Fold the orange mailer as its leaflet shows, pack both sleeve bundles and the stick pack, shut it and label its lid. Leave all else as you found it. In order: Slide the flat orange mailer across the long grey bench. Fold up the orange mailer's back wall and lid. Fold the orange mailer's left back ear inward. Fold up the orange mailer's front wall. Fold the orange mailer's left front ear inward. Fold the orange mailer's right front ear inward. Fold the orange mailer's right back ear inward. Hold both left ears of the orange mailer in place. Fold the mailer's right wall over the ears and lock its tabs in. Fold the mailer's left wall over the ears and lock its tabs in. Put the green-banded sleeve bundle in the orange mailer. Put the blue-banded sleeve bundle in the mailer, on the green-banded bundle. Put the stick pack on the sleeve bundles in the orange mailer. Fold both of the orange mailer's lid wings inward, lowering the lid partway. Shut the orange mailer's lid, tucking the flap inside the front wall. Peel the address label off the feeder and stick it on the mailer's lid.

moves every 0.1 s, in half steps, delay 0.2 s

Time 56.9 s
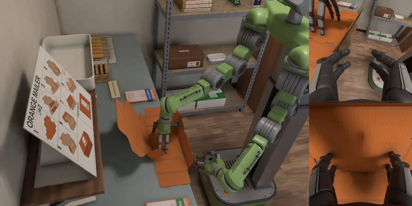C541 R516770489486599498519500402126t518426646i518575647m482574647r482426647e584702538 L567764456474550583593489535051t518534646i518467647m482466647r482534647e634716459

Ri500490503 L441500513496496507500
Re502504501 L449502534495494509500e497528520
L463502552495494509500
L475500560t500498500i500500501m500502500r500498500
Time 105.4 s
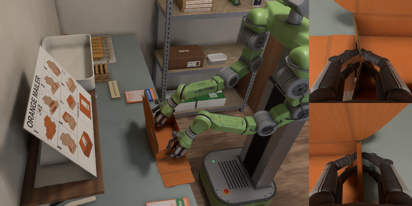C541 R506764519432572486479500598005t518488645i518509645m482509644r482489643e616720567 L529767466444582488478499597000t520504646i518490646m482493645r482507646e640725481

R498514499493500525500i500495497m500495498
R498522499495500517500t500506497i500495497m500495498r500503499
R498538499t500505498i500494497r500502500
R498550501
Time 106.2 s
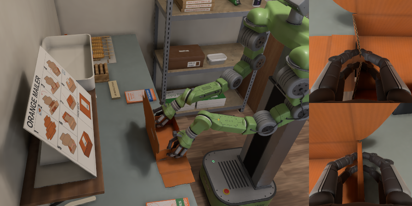C541 R505764518423561482477499597006t518489645i518510645m482510644r482488644e619723569 L530767466444582487478499597000t519504646i518490646m482493646r482507646e640725481

Rt500503499
R499552502492504512500t500506498i500490496m500491497r500505498
R499528504495506503500t500514493i500479489m500480490r500516492
R497502503498506491500t500522488i500468480m500470482r500528484
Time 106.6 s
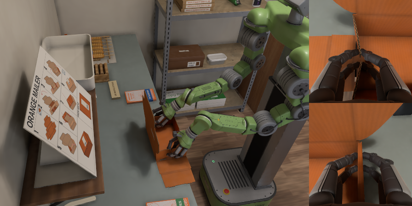C541 R505764518423561483477498597006t518489645i518510645m482510644r482488644e618723569 L530767466444582488477499597000t519504646i518490646m482493646r482507646e640725481

R495492503502504486500t500521488m500469481
R498492501505502481500
R500494500505500474500i500471482
R500498500506500471500
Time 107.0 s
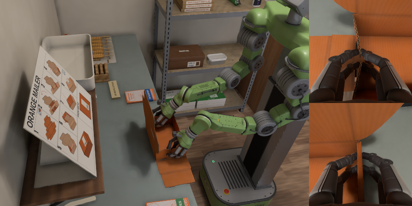C541 R505764518432571485479500598003t518490644i518508644m482509645r482490644e615720567 L530767466444582488478499597000t519504646i518490646m482493645r482507646e641725481

R500502500507500469500
R502506501507502467500
R504508501504502476500i500471483m500469479r500527483
Re480506490
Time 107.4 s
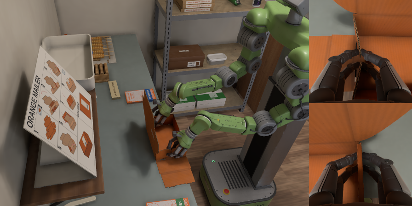C541 R506764518446583488479500598003t518490644i518508643m482509645r482490644e607714563 L530767466444582488478499597000t519504646i518490646m482493645r482507646e641725481

R503510503502500492500
hold
hold
R502516501498500506500t500518491i500475487m500472482r500524485
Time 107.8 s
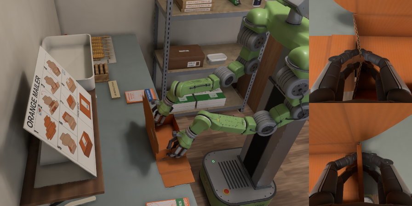C541 R506764518448585489479500598003t518490644i518508643m482509645r482490644e605715562 L530767466444582488478499597000t519504646i518490646m482493645r482507645e641725481

R501520502497500520500t500513494i500481492m500478487r500518490
R501518502494500528500t500510496i500486495m500482490r500513493
R499516502494500529500t500508497i500489496m500486493r500510495
R498512501494502529500t500507498i500491497m500489495r500508497
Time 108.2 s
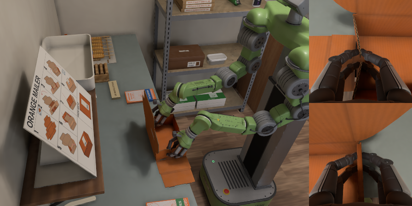C541 R506764519438577486479500598004t518489645i518509644m482509644r482490643e611719565 L530767466444582488478499597000t519504646i518490646m482493645r482507646e640725481

R498508499493502531500t500506497i500493497m500492497r500506498
R498510499494500529500t500506498i500495498m500493498r500505499
R498514499493500527500m500494498r500504499
R498522499495500517500i500496498m500495498
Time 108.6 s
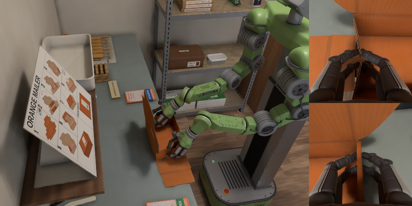C541 R506764519423562484479500598006t518488646i518509645m482509644r482489643e619724569 L530767466444582488478499597000t519504646i518490646m482493645r482507646e641725481

R498538499t500505498i500494497r500503500
R496550501m500494498r500502500
R498558501i500494497
R497558503
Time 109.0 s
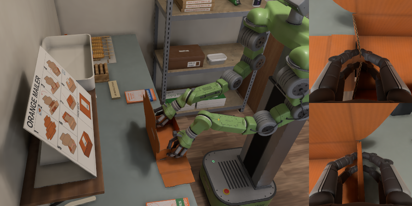C541 R506764518422560482478501598006t518489646i518510645m482511644r482489644e619725569 L530767466443581487478500597000t519504646i518490646m482493646r482506646e641725481

R499558504m500494499
hold
R499558504494504515500r500501500
Rt500503498
hold
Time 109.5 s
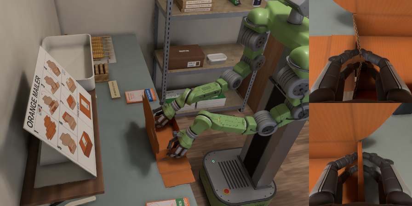C541 R505764518423561483477498597006t518489645i518510645m482510645r482488644e619724569 L530767466444582488478499597000t519504646i518490646m482493646r482507646e640725481

R499552504492504512500t500506497i500490496m500491496r500505498
R499528504495504503500t500514493i500479489m500480490r500517492
R497502503498504491500t500522488i500468480m500469481r500528484e497504497
R495492503504504487500
R496492501505502481500i500470482
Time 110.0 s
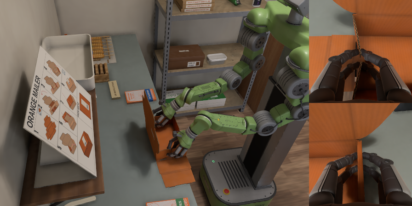C541 R506765518427566483478501598003t518489645i518509644m482509645r482490643e617724568 L530767466444582488477499597000t519504646i518490646m482493645r482507645e641725481

R498494499504500476500i500471482
R500496500506500472500m500469480
R502502501507500467500
R502506501507500467500
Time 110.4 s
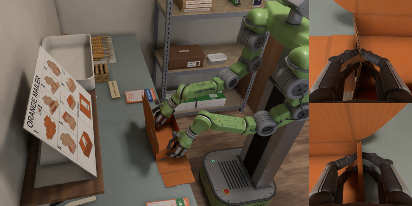C541 R506764518438577486479500598003t518490644i518509644m482510645r482490644e611720565 L530767466444582488478499597000t519504646i518490646m482493645r482507646e641725481

R502508501504500476500
Ri500471484m500469479r500527483
R504510501502502492500
hold
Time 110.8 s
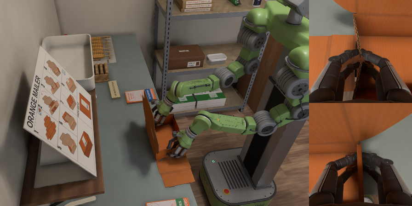C541 R506764519449585488478500598003t518490644i518508643m482509645r482490644e605715562 L530767466444582488478499597000t519504646i518490646m482493645r482507645e641725481

hold
Rt500516492i500478489m500475485r500521488
Rt500506498i500492497m500491496r500508497
Rt500499500i500500501m500501500r500499500
Rt500499500i500501500m500501500r500499500
Rt500498500i500501500m500502500r500498500
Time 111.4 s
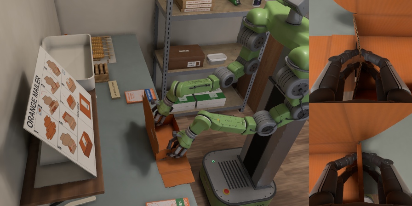C541 R506764519449585489479500598004t518489644i518509644m482510646r482489645e605715562 L530767466444582488478499597000t519504646i518490646m482493645r482507645e641725481

Rt500498500i500501500m500502500r500498500
Rt500494500i500507500m500507500r500494500
R498500499t500489501i500512501m500511500r500490501
Rt500489502i500512502r500488501
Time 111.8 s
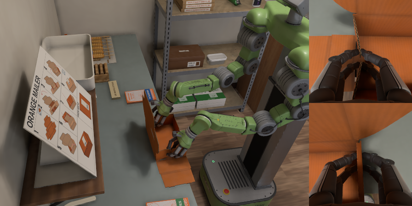C541 R507765519451586490479500598010t518486645i518511644m482513646r482486645e605715562 L530767466444582488478499597000t519504646i518490646m482493645r482507645e641725481

Rt500495502i500508502m500507501r500490502
Rr500493501
Rt500501500
Rr500499500
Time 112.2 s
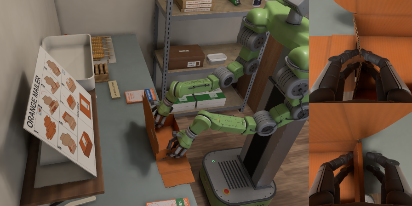C541 R506765519451587490479500598032t518475647i518523646m482523646r482473647e604715562 L530767466444582488478499597000t519504646i518490646m482493645r482507645e641725481

Rr500501500
Rr500503500
hold
R498504501500496500500r500504500
R493506502500494500500t500503500i500498500m500497500r500501500
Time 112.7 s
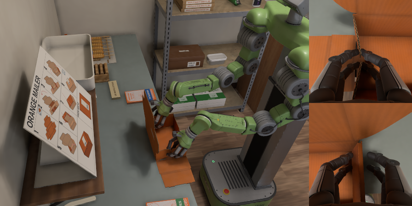C541 R506765519451587490479500598032t518476647i518523646m482524647r482471647e604715562 L530767466444582488478499597000t519504646i518490646m482493645r482507645e641725481

Rt500505500i500496500m500495500
Rm500495500
Rt500499500i500496500m500495500
Ri500496500m500495500
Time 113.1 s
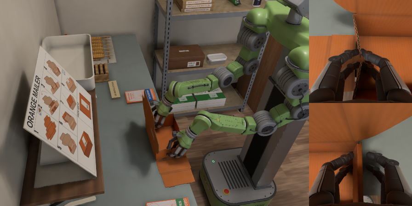C541 R506766519451587488477500597027t518478647i518521646m482520647r482472647e604715562 L530767466444582488478499597000t519504646i518490646m482493645r482507645e641725481

Ri500496501m500495500
Ri500496501m500495500
Ri500495500m500495500
Ri500494500m500495500
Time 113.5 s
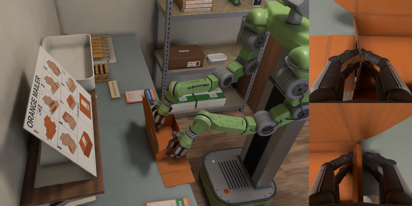C541 R506766519451587488477500597025t518476647i518516647m482515647r482471647e604715562 L530767466444582488478499597000t519504646i518490646m482493645r482507645e641725481

Ri500494500m500494500
Ri500494500m500494500
Ri500494500m500497500
Rt500501500i500498499m500497499r500502500
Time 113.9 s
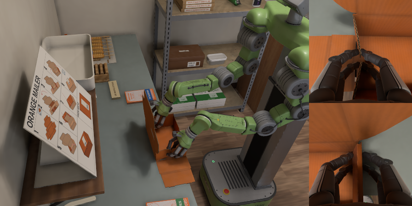C541 R506766519451587488477500597018t518476647i518510647m482510647r482471647e604715562 L530767466444582488478499597000t519504646i518490646m482493645r482507645e641725481

Rt500512496i500485492m500484492r500517495
Rt500522492i500472483m500471483r500532488
Rt500527487i500464475m500464474r500538481
Rt500520490i500468478m500467476r500524488
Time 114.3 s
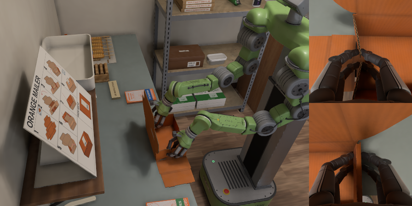C541 R505766520451587489477500597005t518484645i518504645m482504645r482484644e604715562 L530767466444582488478499597000t519504646i518490646m482493645r482506645e641725481

R502496494i500469478r500523489
R502492494
hold
Ri500470479
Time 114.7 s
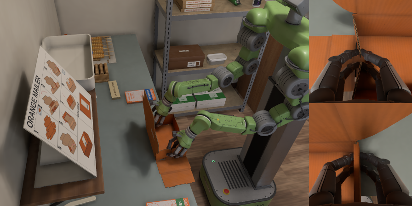C541 R505766520451587489477500597003t518485644i518503644m482504645r482485643e604715562 L530767466444582488478499597000t519504646i518490646m482493645r482506645e641725481

hold
hold
R502502494496500513500t500516492i500474483m500472482r500518492
R502506494493500527500t500514493i500476485m500475484r500515494
R502504494491500533500t500513494i500478487m500477486r500513495
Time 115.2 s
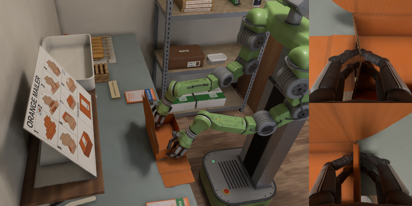C541 R505766519449585488477499597003t518484644i518503644m482504645r482485643e605716563 L530767466444582488478499597000t519504646i518490646m482493645r482506645e641725481

R502496494490500535500t500512495i500479487m500479488r500511497
R502494494490500537500i500480488m500480489r500511497
R502494494489500539500t500512495i500481489m500481490r500510498
R502490494490500535500i500482489m500482490
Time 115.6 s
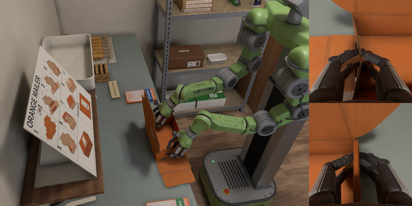C541 R505766519432571484477499597004t518483645i518503645m482503644r482483643e614722567 L530767466444582487478500597000t519504646i518490646m482493645r482506645e641725481

R502490494492498529500i500483490m500482491r500510498
R500494494494498521500i500484490r500510497
Rm500483491
hold
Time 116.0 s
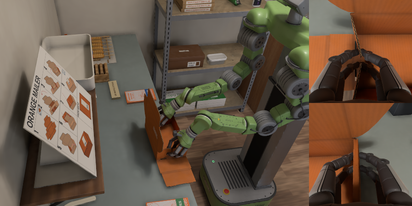C541 R505763519422559481476499597004t518483645i518503645m482503644r482483644e620726570 L530766466443581487478500597000t519504646i518491646m482493646r482506646e641725481

Rr500509497
hold
R497508495
R497516495495502509500
R497526495
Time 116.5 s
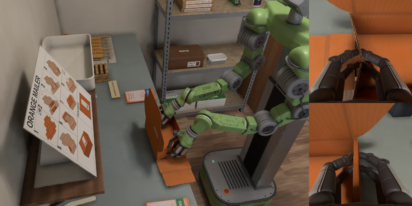C541 R505764519422559481476499597004t518483645i518503645m482503644r482483644e620726570 L530766466443581487478500597000t519504646i518491646m482493646r482506646e641725481

R497538495
R497548495t500511495r500513495
R499556498
R499556498
